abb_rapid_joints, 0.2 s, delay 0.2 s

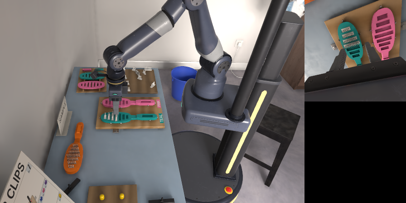R joints -35 38 83 0 59 22, 447 278 67, 0 0 -100, 23 -97 0, 51. Torso joints 432. Base. Camera 237 1003 717, 7 -77 -63, -99 -15 8
MoveAbsJ [-35.5,38.5,82.7,0.3,58.9,22.2], vmax, fine, tool0;
g_MoveTo 50.9;
Set_torso [431.9];
Set_base [0.0,0.0,0.0];

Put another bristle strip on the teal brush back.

MoveAbsJ [-23.5,34.1,90.1,0.2,55.9,17.3], vmax, fine, tool0;
